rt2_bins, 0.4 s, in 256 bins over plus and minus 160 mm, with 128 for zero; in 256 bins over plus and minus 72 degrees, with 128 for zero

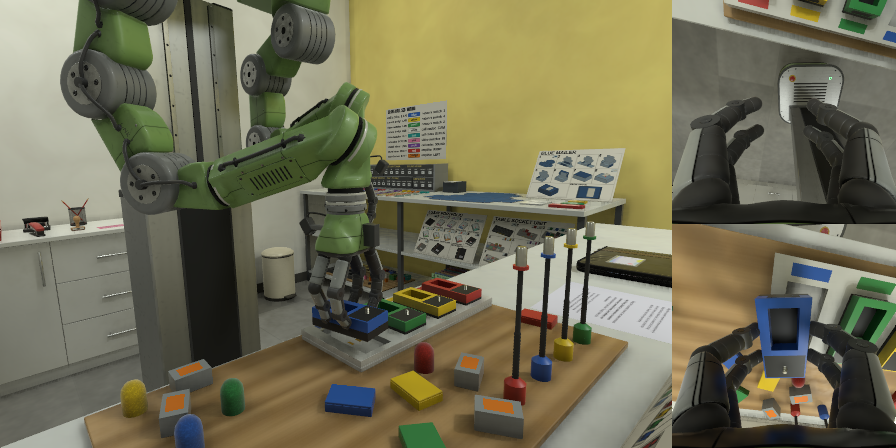R 385 -66 832, 1 -1 -100, 1 100 -1, 48, tips 18 -31 146, 18 33 146, -18 32 146, -18 -31 146. L 221 180 916, 0 0 -100, -4 -100 0, 49, tips 18 33 147, 18 -32 147, -18 -32 147, -18 32 147. Base. Camera 717 -518 1057, -61 78 -17, 79 61 -3

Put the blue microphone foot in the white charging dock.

0 124 142 118 128 129 115 188 128 128 128 128 128 128 128 128 128 128 128 128 128 128 128 128 128 128 155 128 128 128 128 128 128 128 128 128 128 128 128 128 128 128
